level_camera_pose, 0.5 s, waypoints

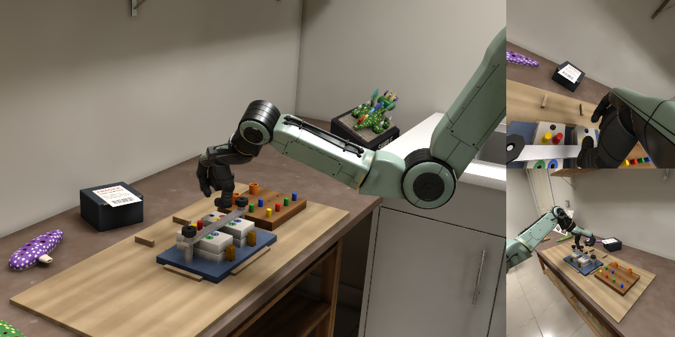R -62 558 1348, -5 100 7, -51 -8 85, 18, tips 23 30 129, 23 82 131, 8 52 89, -13 49 80. Base. Camera 1477, 2 33 94, 100 -5 0
R485639587495600507449492585018t500500500i500500500m500500500r500500500 B500500500

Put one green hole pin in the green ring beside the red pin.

R500637612499600509482491598017t500501500m500501500
